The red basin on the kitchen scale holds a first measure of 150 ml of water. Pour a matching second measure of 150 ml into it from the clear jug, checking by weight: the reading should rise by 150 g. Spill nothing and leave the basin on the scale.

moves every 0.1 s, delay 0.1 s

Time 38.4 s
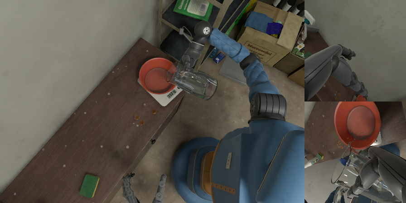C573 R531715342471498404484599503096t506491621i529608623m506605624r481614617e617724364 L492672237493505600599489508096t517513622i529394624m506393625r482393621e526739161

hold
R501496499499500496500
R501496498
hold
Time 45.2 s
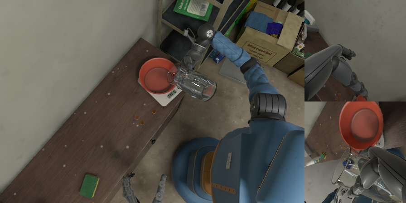C573 R532717342472499404473596507096t506491621i529608623m506605624r481615616e619729361 L492672237493505600599489508096t517513622i529394624m506393625r482393621e526739161

R500495500498501492500
R500494499498500491500
R500493499497500492500
R500493499497500492500t511541504i498472506
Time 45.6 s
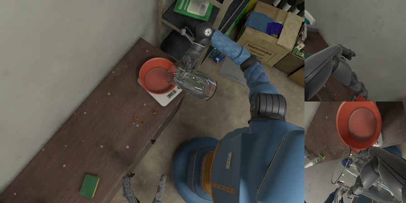C573 R531716342471499404480598505096t506491621i529608623m506605624r481615616e618726363 L492672237493505600599489508096t517513622i529394624m506393625r482393621e526739161

R500493499498500492500
R500493499499500493500
R500495499499500494500
hold
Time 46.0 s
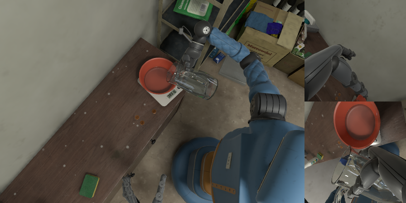C573 R531715343471498404486599503096t506491621i529608623m506605624r481615616e617723365 L492672237493505600599489508096t517513622i529394624m506393625r482393621e526739161

R501496498
hold
hold
hold
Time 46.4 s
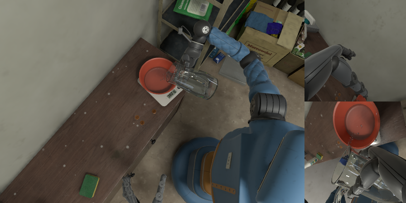C573 R531715343471499404487599502096t506491621i529608623m506605624r481615616e616723366 L492672237493505600599489508096t517513622i529394624m506393625r482393621e526739161

hold
hold
hold
R502497498499500498500
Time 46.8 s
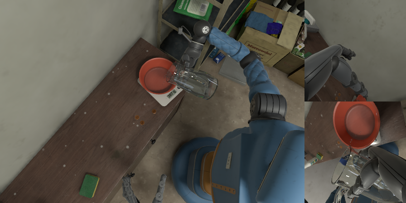C573 R530715343471499404487599502096t506491621i529608623m506605624r481615616e616723365 L492672237493505600599489508096t517513622i529394624m506393625r482393621e526739161

R503498498500500499500
R503499498501500501500
R503499498501500503500
R504500497501499504500
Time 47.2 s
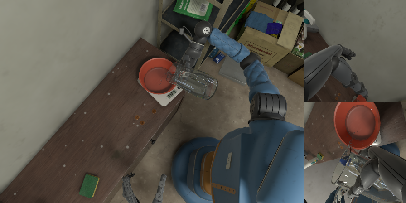C573 R531716343471499404483599504096t506491621i529608623m506605624r481615616e617725364 L492672237493505600599489508096t517513622i529394624m506393625r482393621e526739161

R504500497501499504500
R503499496502499503500
R503497496502499502500
R503496497501499500500
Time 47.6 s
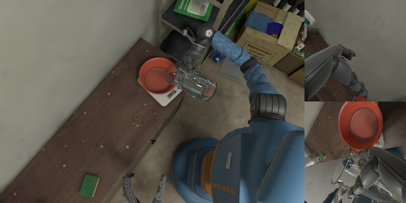C573 R532717342472499404473596507096t505491621i529608623m506605624r481615616e619729361 L492672237493505600599489508096t517513622i529394624m506393625r482393621e526739161

hold
R501496498
hold
hold
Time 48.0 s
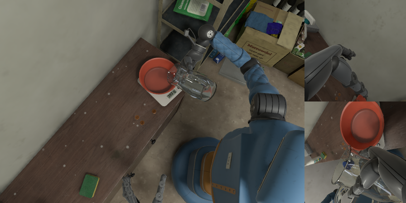C573 R532717341473499404470595508096t505491621i529608623m506605624r481615616e619730361 L492672237493505600599489508096t517513622i529394624m506393625r482393621e526739161

R501496498499500497500
hold
hold
hold
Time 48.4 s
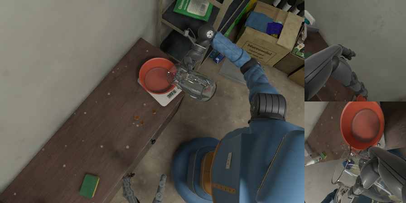C573 R532717341473499404470595508096t505491621i529608623m506605624r481615616e619730360 L492672237493505600599489508096t517513622i529394624m506393625r482393621e526739161

hold
hold
R502490499500500499500
R502482498501501502500
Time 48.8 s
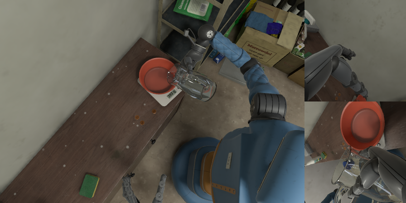C573 R532717341473499404470595508096t505491621i529608623m506605624r481615616e619730360 L492672237493505600599489508096t517513622i529394624m506393625r482393621e526739161

R500474497502502505500t513541504r500494502
R499470496502503507500
R497470494503505509500
R494471492503506510500
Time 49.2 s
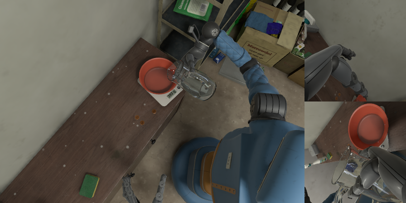C573 R532708341470499405459590512096t505491621i529607623m506605624r481615616e618730361 L492672237493505600599489508096t517513622i529394624m506393625r482393621e526739161

R490474489504508510500
R486478486504509510500
R478481483504510509500
R470485480505511508500
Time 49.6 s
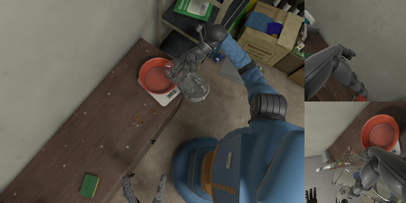C573 R527698337459499409444579524096t506491621i529607623m506605624r481615616e616732359 L492672237493505600599489508096t517513622i529394624m506393625r482393621e526739161

R463488477505511508500e482503503
R459491476504511507500e477501504
R458493475504511505500e474495508
R458496474505511504500e470494507
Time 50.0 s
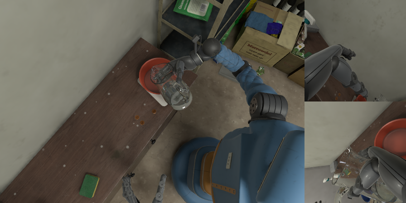C573 R510694328445499416438567540096t506491621i529607623m506605624r481615616e608733359 L492672237493505600599489508096t517513622i529394624m506393625r482393621e526739161

R459498472505510505500e464500500
R461499470506509506500e458508491
R463500467507508506500e455515482
R465501464508507507500e456518474
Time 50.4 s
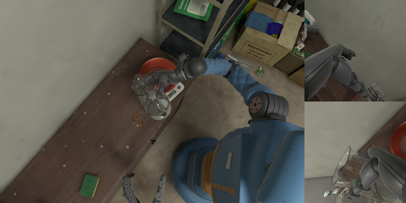C573 R491695316434500425438556555096t506491621i529607623m506605624r481615616e593733358 L492672237493505600599489508096t517513622i529394624m506393625r482393621e526739161

R468503461509506508500e461520468
R470506459509505508500e467522463
R473508458509504507500i498473505r500496502e473521461
R475511457509503507500e478519462
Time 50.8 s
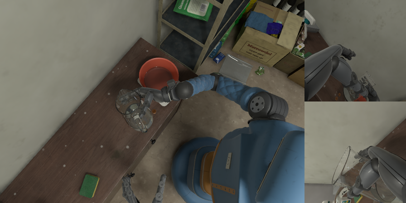C573 R475699300427500431437539567096t506491621i529607623m506604624r481614616e576742344 L492672237493505600599489508096t517513622i529394624m506393625r482393621e526739161

R477516459508502506500e485518463
R479522462506502505500e492517464
R484527467503502503500e500515469
R489530473e505514474
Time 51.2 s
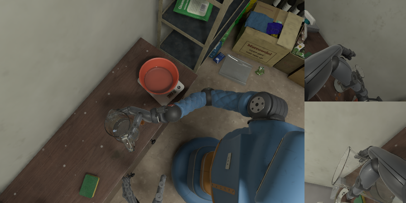C573 R464708283425501434436523573096t507489621i529606623m506603624r481613617e570749327 L492672236493505600599489508096t517513622i529394624m506393625r482393621e526739161

R493527481501500499500e506511480
R495522487e506508486
R498515492e505505493
R500509495e504503497
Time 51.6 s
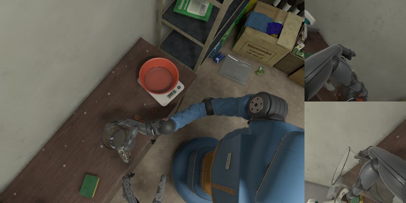C573 R460722274425501434436522574096t507489621i529606623m506603624r481613617e572754317 L492672236493505600599489508096t517513622i529394624m506393625r482393621e526739161

R501501498e501501500
Rt510544504i498475505m500479499e500500501
Re499500502
R501496500500500500500e499500502
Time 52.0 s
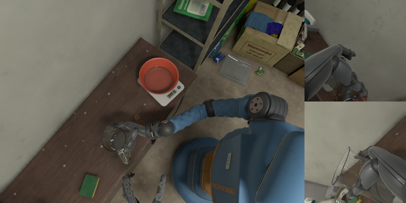C573 R459725273425501434436522574096t507489621i529606623m506603624r481613617e574755316 L492672236493505600599489508096t517513622i529394624m506393625r482393621e526739161

R501496500500500501500e499500502
Re499500501
R502496499500500500500e499499501
Re499499501
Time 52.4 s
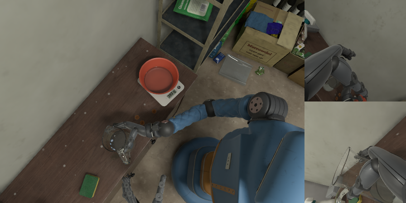C573 R459725273425500434436521574096t506489621i529606623m506603624r481613617e574755316 L492672236493505600599489508096t517513622i529394624m506393625r482393621e526739161

R501496500500500500500
hold
hold
hold
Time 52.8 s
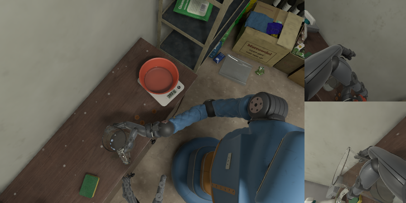C573 R459725273425500434436520574096t506489621i529606623m506603624r481613617e574755316 L492672236493505600599489508096t517513622i529394624m506393625r482393621e526739161

R502496499500500500500
R502497500500500501500t509544504i499475505m500479500r500498501
R502500501499500502500
R502503502498500503500
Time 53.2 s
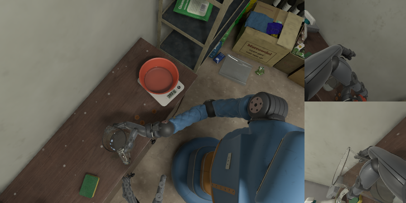C573 R459725273425499434435520574096t506489621i529606623m506603624r481613617e574755316 L492672236493505600599489508096t517513622i529394624m506393625r482393621e526739161

R503505502497500503500e507504498
R503504501498500503500e506503498
R502503500499500502500e504502497
R502502500499500501500e502501498
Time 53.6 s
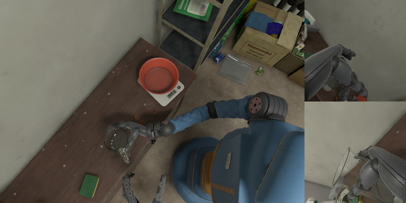C573 R460729274425493434434518573096t505489621i529606624m506603624r481614617e578757314 L492672236493505600599489508096t517513622i529394624m506393625r482393621e526739161

R502502500t512544504i499476505r499497501e501501499
R501500500
R501501499
Rt511545504i499476505r499498501
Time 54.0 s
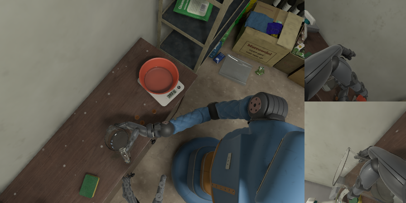C573 R460731274425492434434518573096t506489621i529605624m506602624r481613617e580758313 L492672236493505600599489508096t517513622i529394624m506393625r482393621e526739161

R501500499
Ri499476505r499499500
Ri499477505r499499500
Rt509545504i499477505r499499500
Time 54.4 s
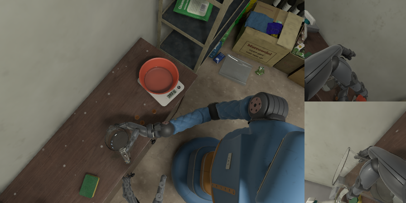C573 R460731274425492434434517573096t507489621i529605624m506602625r481613617e580758313 L492672236493505600599489508096t517513622i529394624m506393625r482393621e526739161

R501497500i499477505r499500500
Ri499478504r499500500
R500497500500500500500i499478504r499500500
Ri499477504r499500500
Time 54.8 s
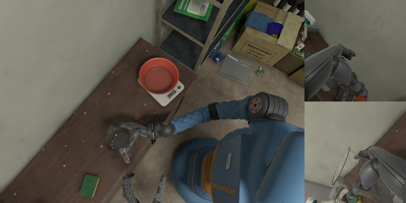C573 R460731274425492434434518573096t507489621i529605624m506602625r481613617e580758313 L492672236493505600599489508096t517513622i529394624m506393625r482393621e526740161

R501499500t505527505i500486504m500488500
Rt501504501i500497501m500498500
Rt500499500i500501500m500501500r500501500
Rt501499500i500502499m500502500r500502499
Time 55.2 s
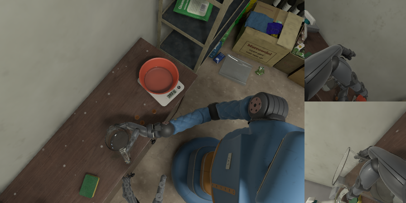C573 R460731274425492434434517573096t506488620i529605624m506603624r481613617e580758313 L492672236493505600599489508096t517513622i529394624m506393625r482393621e526739161

R500498500500500500500t501500500i500502499m500502500r500503498
Rt502501501i500503499m500502500r500503497
Rt505497499i501508495m500507498r499508494
Rt509491496i502514491m500512494r499509494
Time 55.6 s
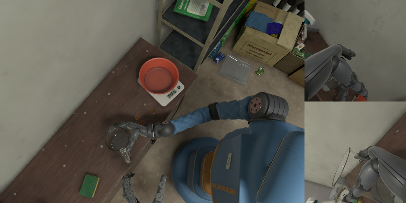C573 R460731274425491434434517573096t506484619i529607623m506605625r481616615e580758313 L492672236493505600599489508096t517513622i529394624m506393625r482393621e526739161

R501500500t511488495i502513491m500512493r499512491
Rt511490495
Rt505497498i500500499r500504497
R501499500t500502501r500499501
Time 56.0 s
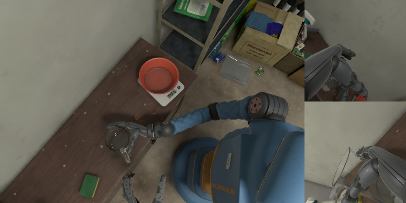C573 R460731274425492434434517573096t517472615i531620615m506618618r480628606e580758313 L492672236493505600599489508096t517513622i529394624m506393625r482393621e526740161

Rt498504502r500497503
Rt498504502i500499501r500496504
Rr500495504
Rt498502500r501495504
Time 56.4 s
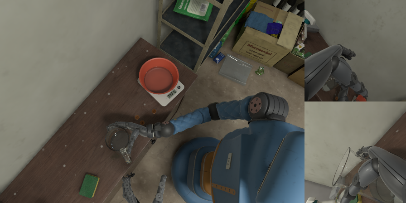C573 R460731274425492434434517573096t517473615i530618616m506619617r480626608e580758313 L492672236493505600599489508096t517513622i529394624m506393625r482393621e526740161

Rt498501499r501495503
Rt498499499r500496503
Rt499498499
Rt499497499
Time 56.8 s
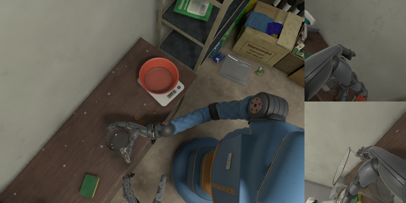C573 R460731274425492434434517573096t516472613i530618616m506619617r481620612e580758313 L492672236493505600599489508096t517513622i529394624m506393625r482393621e526740161

Rt499496498
Rt500496497
Rt501502501
Rt502506504
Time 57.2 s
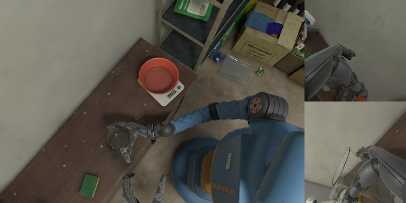C573 R460731274425492434434517573096t515468611i530618616m506619617r481619614e580758313 L492672236493505600599489508096t517513622i529394624m506393625r482393621e526740161

Rt501507505
hold
hold
hold
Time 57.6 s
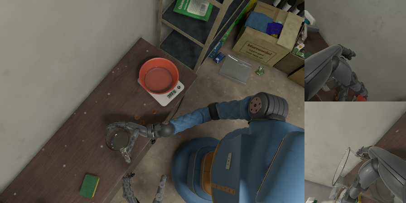C573 R460731274425492434434517573096t516475616i530618616m506619617r481619614e580758313 L492672236493505600599489508096t517513622i529394624m506393625r482393621e526739161

Rt501500500
hold
R502499501
R504501503502500499500
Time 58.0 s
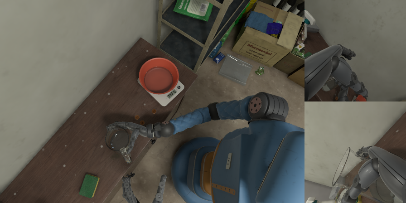C573 R460731274425492434434517573096t517475616i530618616m506619617r481619614e580758313 L492672236493505600599489508096t517513622i529394624m506393625r482393621e526739161

R507502505505500498500
R511501508507500497500
R514499511509500497500
R517498513510500497500
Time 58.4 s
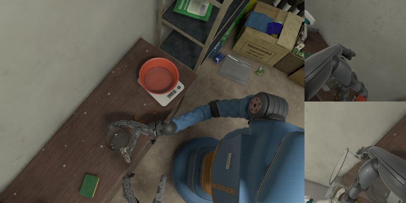C573 R463732276425498434434514574096t517475616i530618616m506619617r481619614e582758318 L492672236493505600599489508096t517513622i529394624m506393625r482393621e526739161

R521496516510500497500
R525493519511500496500e510487536
R526489521512500494500
R524486520513500492500
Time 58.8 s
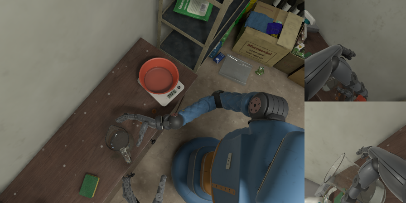C573 R472731283425513435435506576096t517475616i530618616m506619617r481619614e586754331 L492672236493505600599489508096t517513622i529394624m506393625r482393621e526739161

R521485517512499491500
R517487513510499492500
R513489510508500493500
R509492506505500495500
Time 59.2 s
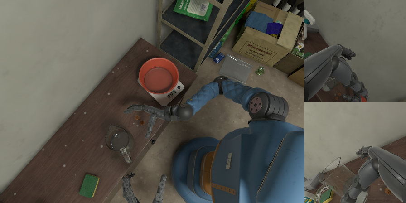C573 R481727291428534439435501576096t517475616i530618616m506619617r481619614e587745345 L492672236493505600599489508096t517513622i529394624m506393625r482393621e526739161

R505495503503500498500
R503498501
hold
hold
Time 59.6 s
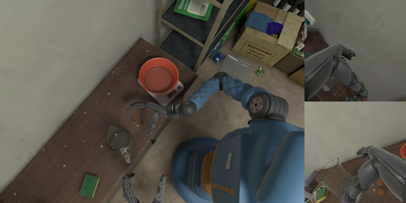C573 R484725294430540441435500576096t517475616i530618616m506619617r481619614e586742348 L492672236493505600599489508096t517513622i529394624m506393625r482393621e526739161

hold
hold
R501499500
R500499501
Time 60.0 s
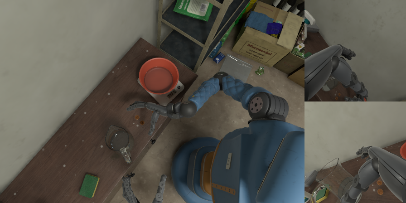C573 R484725294430540441435500576096t517475616i530618616m506619617r481619614e586742348 L492672236493505600599489508096t517513622i529394624m506393625r482393621e526739161

hold
hold
hold
hold
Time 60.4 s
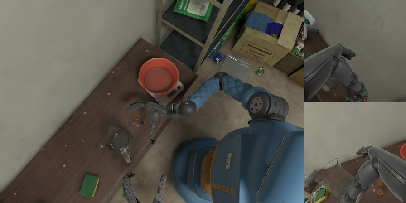C573 R484725294430540441435500576096t517475616i530618616m506619617r481619614e586742348 L492672236493505600599489508096t517513622i529394624m506393625r482393621e526739161

hold
hold
hold
hold
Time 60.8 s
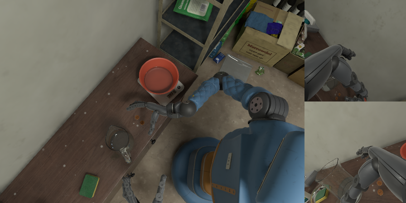C573 R484725294430540441435500576096t517475616i530618616m506619617r481619614e586742348 L492672236493505600599489508096t517513622i529394624m506393625r482393621e526739161

hold
hold
hold
hold
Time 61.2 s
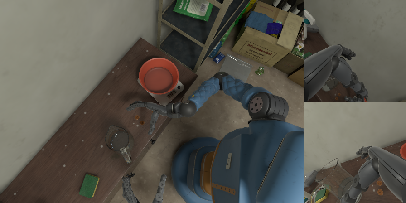C573 R484725294430540441435500576096t517475616i530618616m506619617r481619614e586742348 L492672236493505600599489508096t517513622i529394624m506393625r482393621e526739161

hold
hold
hold
hold
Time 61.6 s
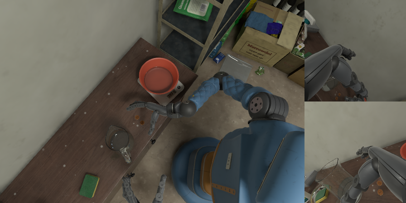C573 R484725294430540441435500576096t517475616i530618616m506619617r481619614e586742348 L492672236493505600599489508096t517513622i529394624m506393625r482393621e526739161

done
